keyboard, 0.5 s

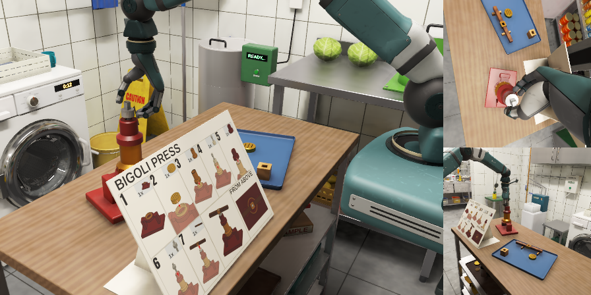R -206 354 941, -60 80 -7, 79 60 9, 39, tips 15 20 125, 21 74 126, 4 74 125. Base. Camera 617, 1 44 90, 100 -3 0

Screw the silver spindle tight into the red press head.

> a6 w4 i1 q58 j1 x1
